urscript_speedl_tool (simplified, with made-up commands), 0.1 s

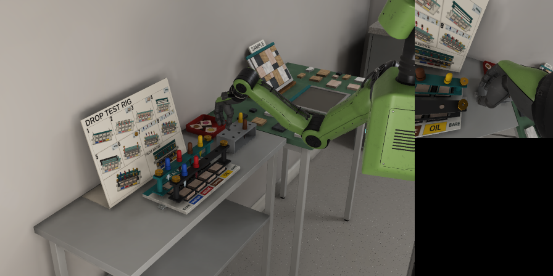R 58 824 1649, 0 100 0, -49 0 87, 24, tips 15 27 124, 24 66 125, 6 66 125, -10 40 66. Base. Camera 972, 0 47 88, 100 0 0

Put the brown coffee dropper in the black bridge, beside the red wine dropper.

speedl(in_tool([-0.164, 0.125, 0.016, 0.06, 0.03, 0.71]), a=5)
rq_move(192)
set_thumb([0.000, 0.000, 0.000])
set_index([0.000, 0.000, 0.000])
set_middle([0.000, 0.000, 0.000])
set_ring([0.000, 0.000, 0.000])
set_base([0.000, 0.000, 0.00])
